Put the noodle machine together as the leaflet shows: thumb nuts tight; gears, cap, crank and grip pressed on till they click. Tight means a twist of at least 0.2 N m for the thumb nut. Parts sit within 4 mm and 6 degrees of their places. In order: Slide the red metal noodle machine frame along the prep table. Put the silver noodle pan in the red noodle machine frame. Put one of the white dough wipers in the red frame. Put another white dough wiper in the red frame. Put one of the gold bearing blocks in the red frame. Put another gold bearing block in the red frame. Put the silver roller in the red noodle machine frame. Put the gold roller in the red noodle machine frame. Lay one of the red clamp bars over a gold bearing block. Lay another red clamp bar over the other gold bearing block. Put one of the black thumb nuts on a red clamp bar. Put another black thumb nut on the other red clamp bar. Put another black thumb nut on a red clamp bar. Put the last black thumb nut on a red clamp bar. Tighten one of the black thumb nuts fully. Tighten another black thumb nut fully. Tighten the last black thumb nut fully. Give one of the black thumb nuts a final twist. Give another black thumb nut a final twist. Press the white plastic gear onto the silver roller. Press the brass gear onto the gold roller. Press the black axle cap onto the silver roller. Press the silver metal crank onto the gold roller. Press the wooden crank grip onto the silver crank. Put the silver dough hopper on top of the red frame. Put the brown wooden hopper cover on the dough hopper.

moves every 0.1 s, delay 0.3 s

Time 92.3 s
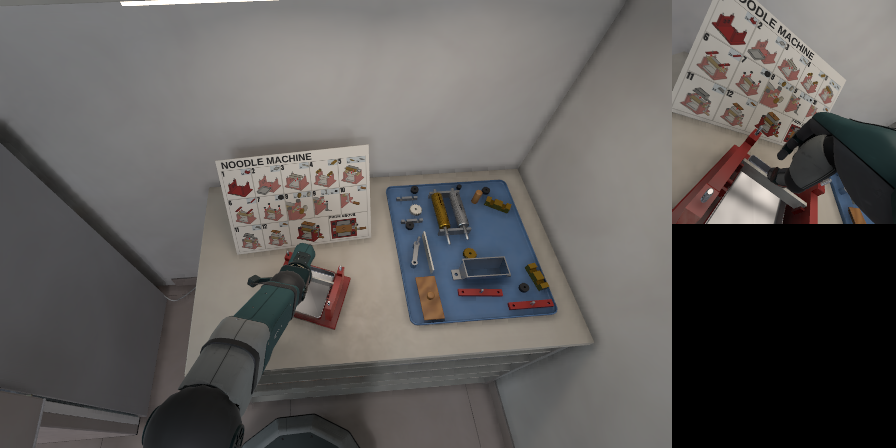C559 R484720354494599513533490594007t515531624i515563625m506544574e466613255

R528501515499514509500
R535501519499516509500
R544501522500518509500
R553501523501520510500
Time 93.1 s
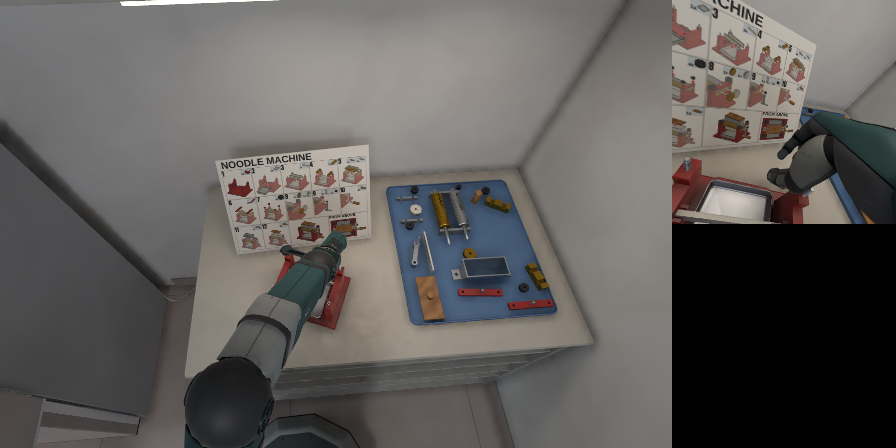C559 R506721367479596517565501576008t515530624i515564625m506544574e477622267

R570506512502521509500
R571507509502521509500
R570508506502521509500
R567510503503520508500
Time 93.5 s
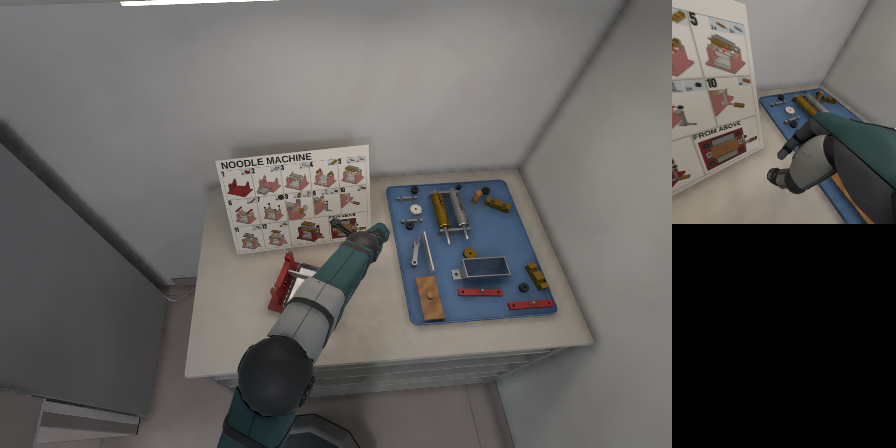C559 R534723375472592526585511552008t515530624i515564625m506544574e489634275

R560512500503519507500
R552514498503517507500
R542516497502515506500
R531518498502512505500
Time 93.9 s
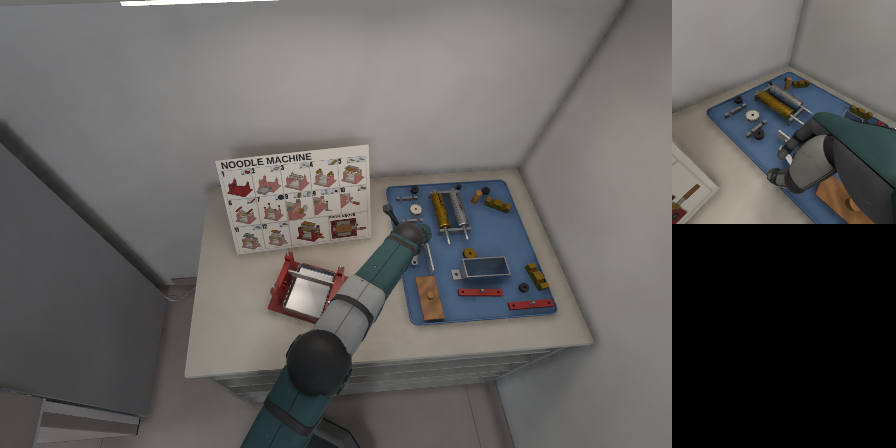C559 R564727378469587538595523523008t515530624i515564625m506544574e502651280

R519518499502508503500
R508517499501504501500
R502510499
R501504499500501500500
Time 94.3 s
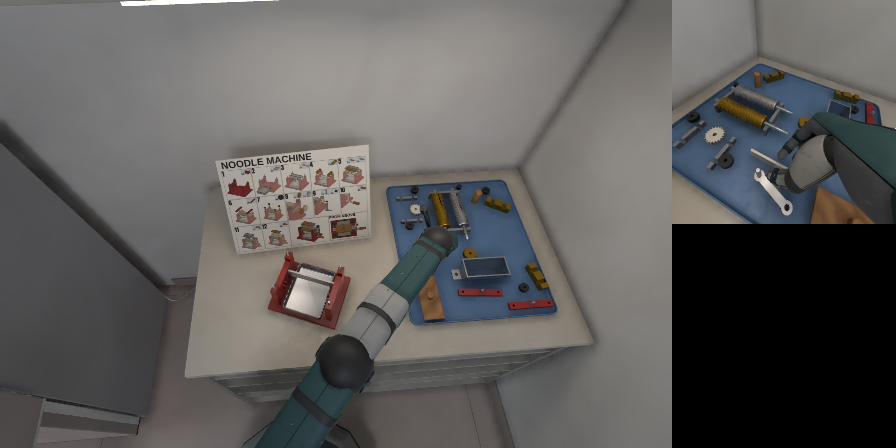C559 R577734378470584545595531507008t515530624i515564625m506544574e510666282

hold
hold
R499506499
R499514500
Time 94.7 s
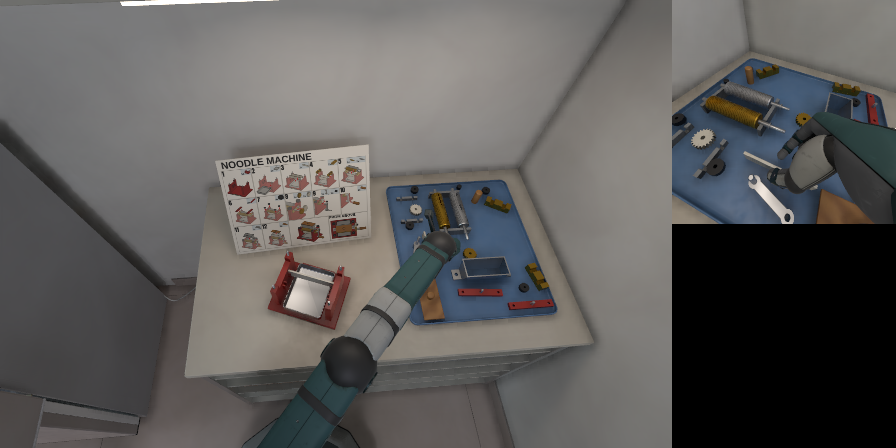C559 R578737378470584546595531505008t515530624i515564625m506544574e510667282

R499519500
R499519500
R500515499
R500511500
